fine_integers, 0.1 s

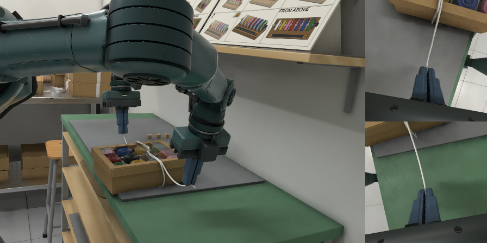R 451 -215 88, -1 29 -96, 100 3 0, 2. L 428 189 89, 0 -28 -96, -100 -5 1, 2. Base. Camera 106 -809 369, 46 86 -22, 89 -45 9
45062,-21472,8798,-20295,-20928,-3038,164,42845,18875,8881,21200,-20182,2887,218,0,0,0

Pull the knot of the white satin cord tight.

44921,-19524,6610,-20511,-21160,-2715,323,42907,16989,6693,21405,-20366,2490,420,5,-11,-3
